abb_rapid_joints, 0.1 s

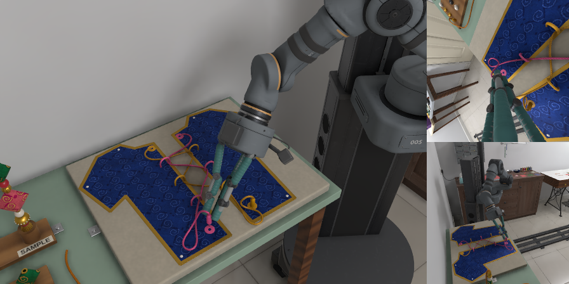R joints -24 126 47 92 54 47 -97, 273 -465 45, 52 -42 -74, -84 -43 -35, 12. Torso joints 654. Base. Camera 801 -478 715, -74 2 -67, 5 100 -2
MoveAbsJ [-24.3,126.0,47.1,91.9,54.4,47.0,-97.0], vmax, fine, tool0;
g_MoveTo 11.9;
Set_torso [654.2];
Set_base [0.0,0.0,0.0];

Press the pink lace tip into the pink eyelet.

MoveAbsJ [-22.1,124.4,46.5,93.4,54.5,47.1,-98.8], vmax, fine, tool0;
g_MoveTo 6.9;
Set_base [0.1,0.1,0.0];
